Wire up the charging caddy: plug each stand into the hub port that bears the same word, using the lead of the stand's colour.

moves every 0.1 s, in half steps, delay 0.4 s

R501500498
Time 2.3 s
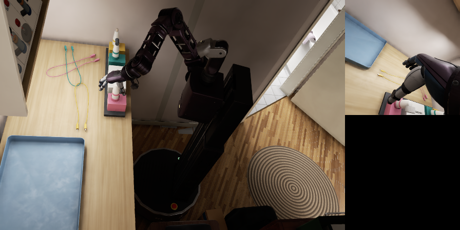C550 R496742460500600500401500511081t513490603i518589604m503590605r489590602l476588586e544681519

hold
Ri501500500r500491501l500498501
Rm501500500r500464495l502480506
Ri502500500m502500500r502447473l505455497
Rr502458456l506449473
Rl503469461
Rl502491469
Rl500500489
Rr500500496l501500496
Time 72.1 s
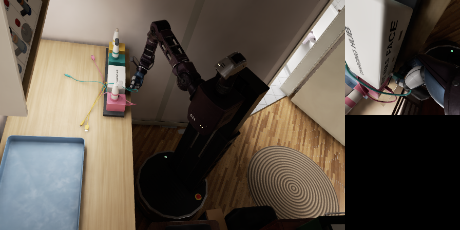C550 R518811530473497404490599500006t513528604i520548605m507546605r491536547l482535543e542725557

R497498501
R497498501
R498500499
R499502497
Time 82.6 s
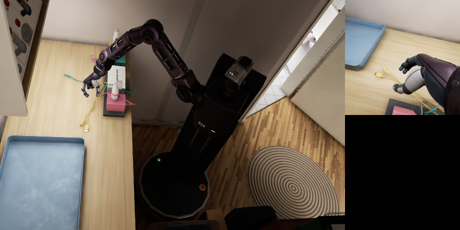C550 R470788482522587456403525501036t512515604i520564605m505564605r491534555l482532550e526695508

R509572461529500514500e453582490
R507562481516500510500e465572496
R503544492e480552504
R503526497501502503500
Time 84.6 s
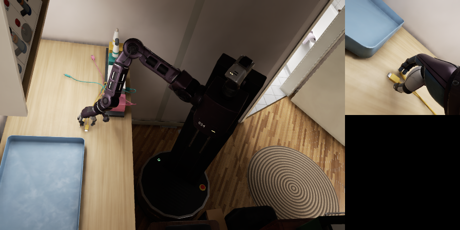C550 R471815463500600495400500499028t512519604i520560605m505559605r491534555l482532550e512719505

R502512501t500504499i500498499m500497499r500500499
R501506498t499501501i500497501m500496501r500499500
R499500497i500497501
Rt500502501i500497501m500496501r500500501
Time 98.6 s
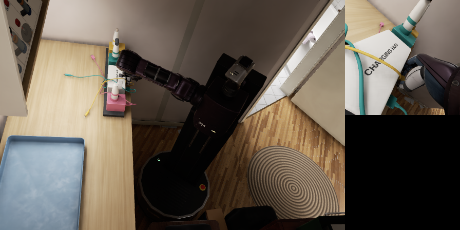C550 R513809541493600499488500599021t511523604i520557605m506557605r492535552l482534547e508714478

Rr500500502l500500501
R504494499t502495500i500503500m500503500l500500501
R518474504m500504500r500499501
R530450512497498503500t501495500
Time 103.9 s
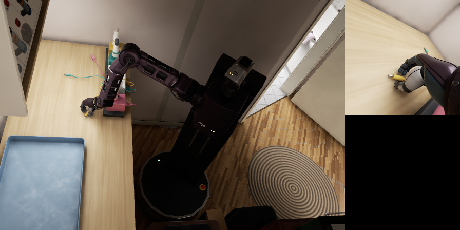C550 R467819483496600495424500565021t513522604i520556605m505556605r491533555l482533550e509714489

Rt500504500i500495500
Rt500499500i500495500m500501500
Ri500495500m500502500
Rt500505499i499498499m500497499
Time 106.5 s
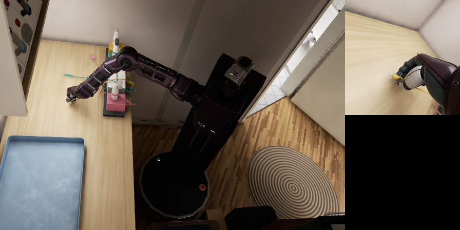C550 R443814498495600497445500583005t513529604i520546605m505548605r491535547l482535543e507723491

hold
hold
hold
Rt501514495i498493497m500493497r500501500
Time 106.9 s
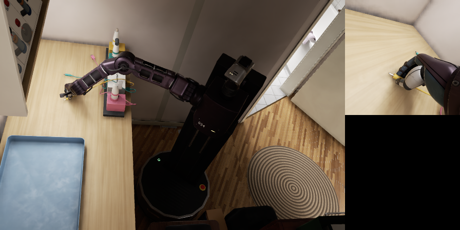C550 R440819505495600497452500588005t512529604i520546605m505548605r491535547l482535543e506731493

Rt500505499i499498499m500498499
Rt500499500i500501500m500501500r500499500
Rt500497500i501503500m500503500r500499500
Rt500496500i500505500m500505500
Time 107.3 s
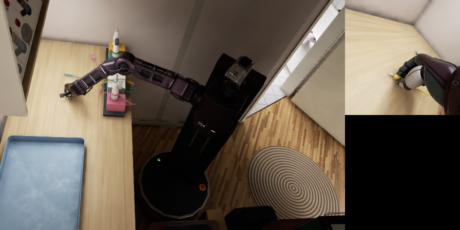C550 R440819505495600497452500588006t512529604i520546605m505548605r491535547l482535543e506731493

Rt500494500i500510500m500507500r500500503l500499503
Ri500508500m500505500r500499503
Rt500498500r500499506l501498505
Ri500501500l500500503
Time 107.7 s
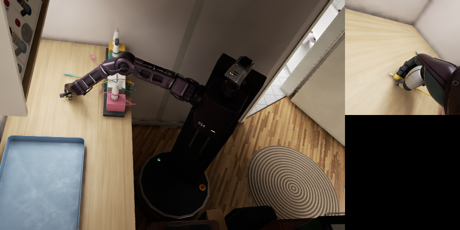C550 R440819505495600497452500588012t512525604i520549605m505552605r491535547l482535543e506731493

Rl500500502
R504494499r500500502l500500501
R503474499l501499502
R504452499500502500500t500494500i500507500m500507500
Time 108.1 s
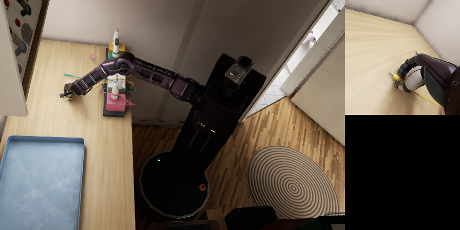C550 R440819505495600497452500588023t512521604i520557605m505556605r492534553l482533548e506731493

R516440508498510499500t500493500r500500501
R531440519496518501500
R546454533493530502500e516444508
R557470543493540502500
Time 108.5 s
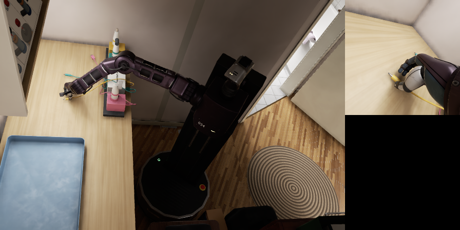C550 R440814504495600497452500588025t512521604i520558605m505558605r492533555l482533549e507727494

R565484546497544501500
R566492542500542500500
R562498536503538499500
R550502526503530497500
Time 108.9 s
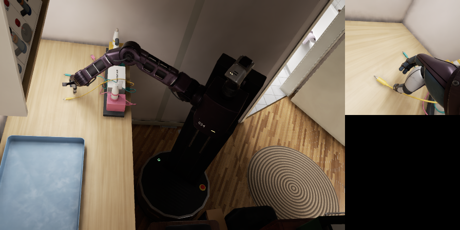C550 R448804511492600494471504596036t512515604i520564605m505563605r492533556l482533550e510715496

R531502515503518497500
hold
hold
hold
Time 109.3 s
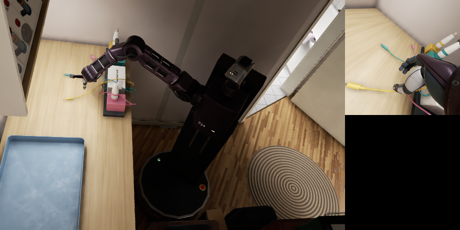C550 R460803519491600497498503600036t512515604i520564605m505563605r492533556l482533550e512710497

hold
R503498499
R503492499
R503480499e499484502
R501468498e497470501
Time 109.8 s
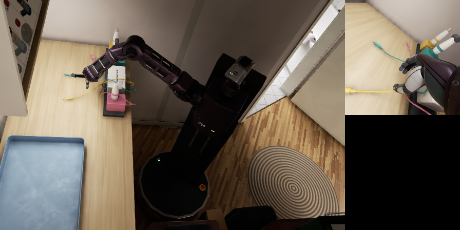C550 R462804520492600498501503600036t512515604i520564605m505563605r492533556l482533550e512710496

R501456498e497460501
R503448499e501454503
R503442499e504450501
R503448499e502456501
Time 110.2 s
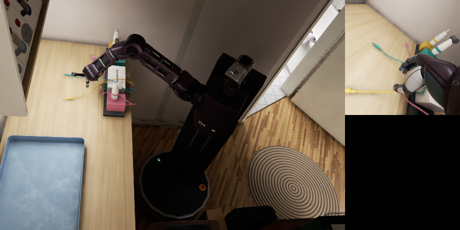C550 R462800520492600498501503600036t512515604i520564605m505563605r492533556l482533550e512706496

R503456499e499462502
R503460499e499464502
R501462498e499464502
R503460499e497464501
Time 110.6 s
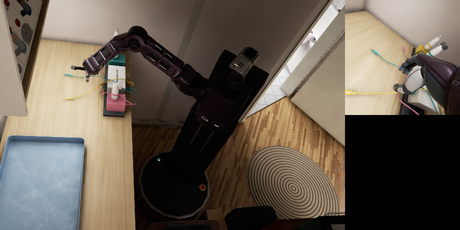C550 R462787520492600498501502600036t512515604i520564605m505563605r492533556l482533550e513695496

R503456499e499460502
R503456499e499462502
R503458499e499464502
R503460499e499466502
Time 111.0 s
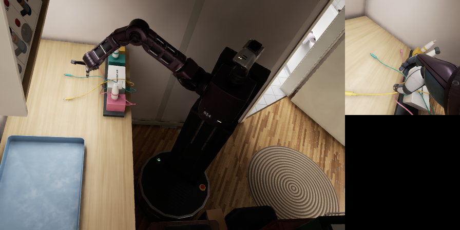C550 R462780520492600498501503600036t512515604i520564605m505563605r492533556l482533550e513686496

R503462499e499466504
R503464499e497468503
R501470498e495472502
R501482498e495484502
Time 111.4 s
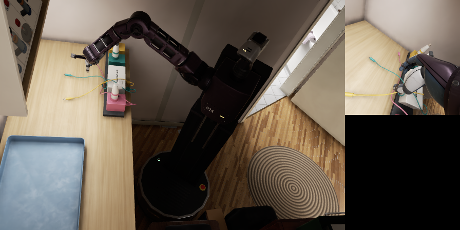C550 R462771520492600498501503600036t512515604i520564605m505563605r492533556l482533550e513677496

hold
hold
hold
hold
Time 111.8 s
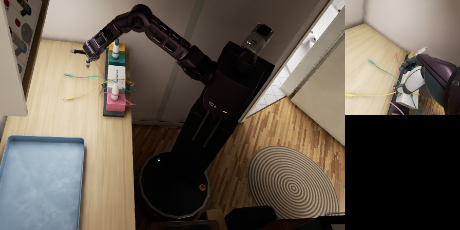C550 R462765520492600498501503600036t512515604i520564605m505563605r492533556l482533550e512671496

hold
B495493503
B487481508
B479469513
B475463515
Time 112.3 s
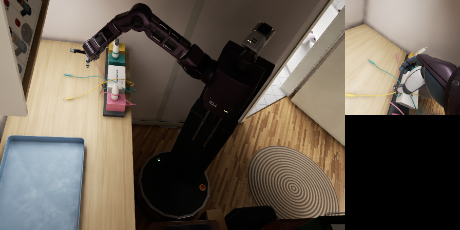C550 R462765520492600498501503600036t512515604i520564605m505563605r492533556l482533550e512671496

B475463515
B480470512
B488482507
B493491504
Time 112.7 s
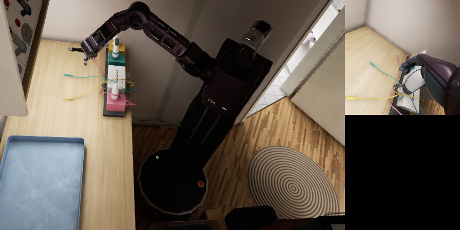C550 R455764524492600498498502600036t512515604i520564605m505563605r492533556l482533550e505672505

R508494488 B490488506
B482476511
B474466515
B472463515
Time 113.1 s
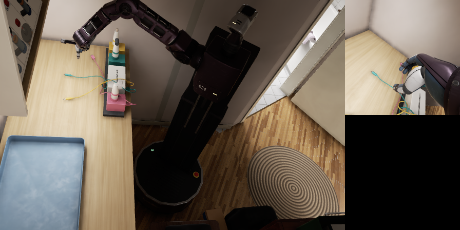C550 R447765532492600497495503600036t512515604i520564605m505563605r492533556l482533550e500670511

B475468513
B483478509
B492490505
B492490505
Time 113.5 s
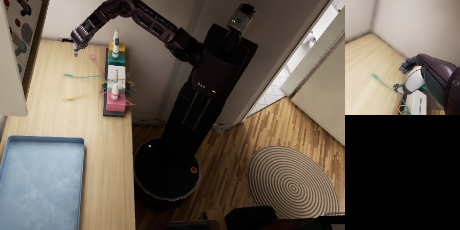C550 R439765540492600497491503600036t512515604i520564605m505563605r492533556l482533550e492672522

B483481510
B474469515
B470465516
B471467514
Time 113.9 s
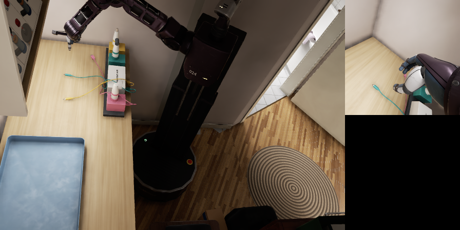C550 R435764543492600497489502599036t512515604i520564605m505563605r492533556l482533550e487670526

B479476510
B491489505
hold
hold
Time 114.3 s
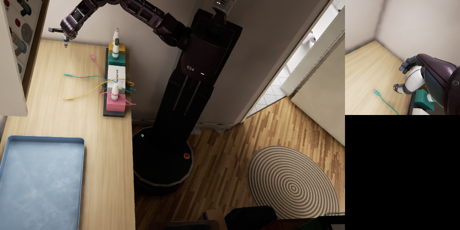C550 R425765552493600496485503599036t512515604i520564605m505563605r492533556l482533550e479672538

hold
hold
hold
hold
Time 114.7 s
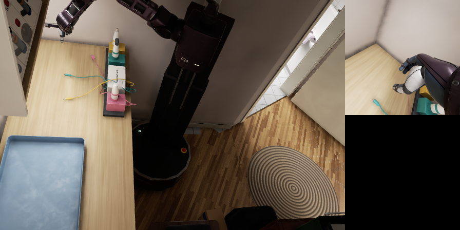C550 R424764553492600497484502599036t512515604i520564605m505563605r492533556l482533550e477670539

hold
hold
hold
R521514518500516500500
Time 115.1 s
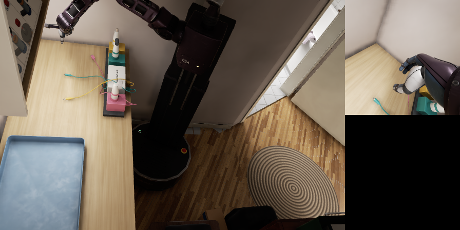C550 R423765555492600496484503599036t512515604i520564605m505563605r492533556l482533550e477671540

R543530534497532501500
R559542544497542501500
R566550548497548501500
R562560547498552499500
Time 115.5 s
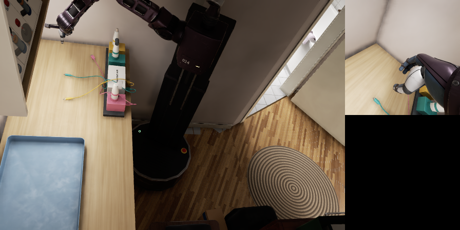C550 R423765554492600496485503599036t512515604i520564605m505563605r492533556l482533550e477671540

R557566543499552496500
R551568541500552494500
R546564539501550496500
R543554540501550496500
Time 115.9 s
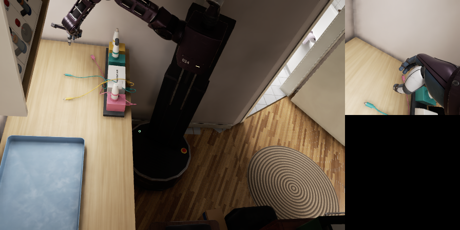C550 R435775564490599497518505598036t512515604i520564605m505563605r492533556l482533550e475677544

R544546545501550496500
R545548547503552499500
R543552547503550499500
R537560540503542497500
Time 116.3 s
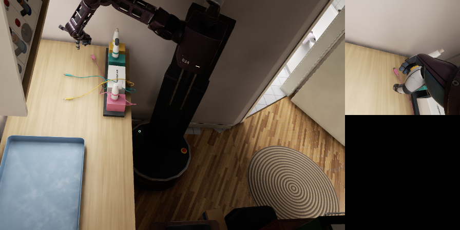C550 R446789574493600501554503584036t512515604i520564605m505563605r492533556l482533550e473690550

R528566531503532499500
R518558517502520501500
R509542505500508500500
R506524500500502500500
